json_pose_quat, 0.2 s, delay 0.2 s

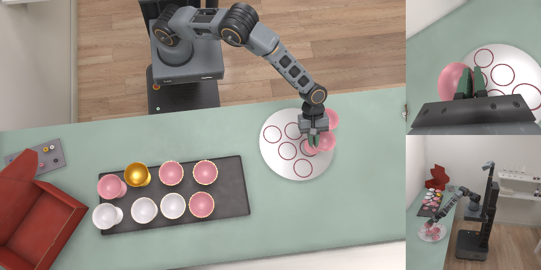R 532 470 144, 73 11 -67, -6 -97 -22, 8. Base. Camera 741 38 1165, -26 3 -96, 11 99 0
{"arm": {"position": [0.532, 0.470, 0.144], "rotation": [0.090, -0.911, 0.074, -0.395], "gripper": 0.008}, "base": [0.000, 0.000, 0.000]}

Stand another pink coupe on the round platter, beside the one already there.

{"arm": {"position": [0.531, 0.469, 0.136], "rotation": [0.090, -0.911, 0.075, -0.394], "gripper": 0.000}}
